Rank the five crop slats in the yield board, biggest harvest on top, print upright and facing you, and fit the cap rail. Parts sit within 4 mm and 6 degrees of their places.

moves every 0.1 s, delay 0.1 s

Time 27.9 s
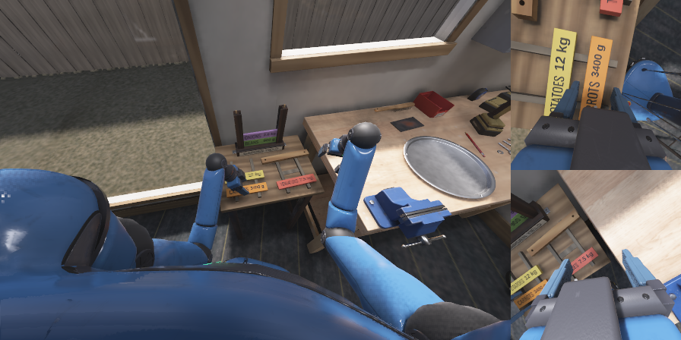C556 R579636361508590542597502477094e564639280 L488678347540591508519500402060e452652269

L504516501
L504518501
L504516501
L503512501
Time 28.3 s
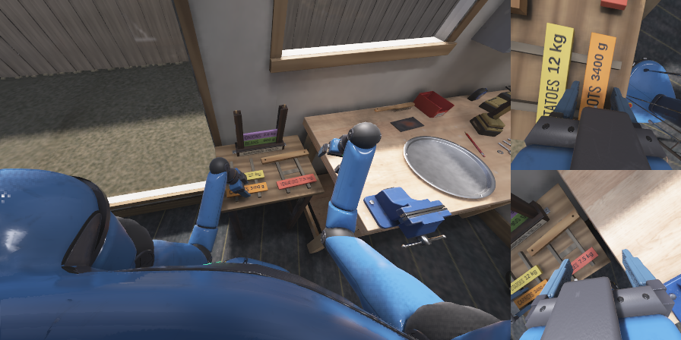C556 R579636361508590542597502477094e564639280 L490685347540591508519500402060e452653267

L501507500
hold
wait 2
L500499500500500500460
L500499500500500500460
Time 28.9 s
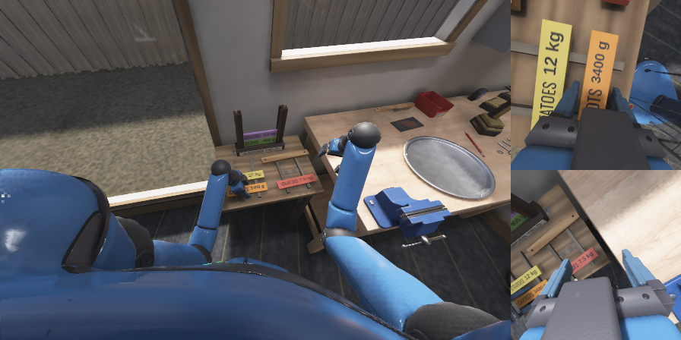C556 R579636361508590542597502477094e564639280 L490687348540591508519500402060e452653267

L500500500500500500460
L500500500500500500460
L500500500500500500490
L500500500500500500490
L501493500501500500490
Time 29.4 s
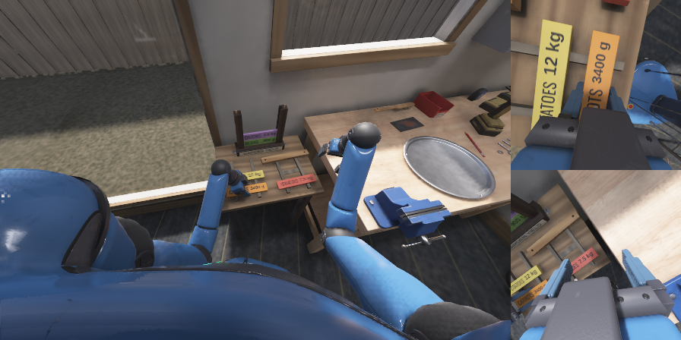C556 R579636361508590542597502477094e564639280 L490687348540591508519500402044e452653267

L501481501
L502469506504500501500
L504460512510500502500
L506458516515500503500
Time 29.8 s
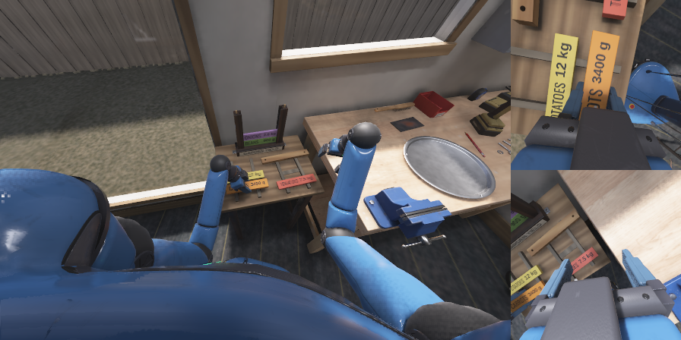C556 R579636361508590542597502477094e564639280 L491675350538591515519508402044e453652269

L507462518518500503500
L507465519519500503500
L507466521519500504500
L508467523519500504500
